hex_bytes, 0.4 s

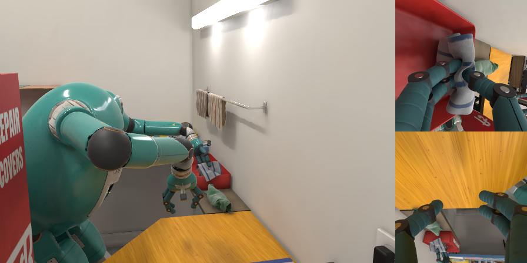R -48 455 1156, 0 89 45, -99 7 -13, 50, tips 0 -34 145, 12 33 147, -12 33 147. L 49 477 1721, 47 63 -62, 17 -76 -63, 0, tips 0 8 146, 12 -7 147, -12 -6 147. Base. Camera 1276, 0 18 98, 100 0 0

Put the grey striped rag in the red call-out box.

8008008008008008009A68008008008008008008008008008196DA7D47BF7F07DEFFF800800800800800800800800800800800800
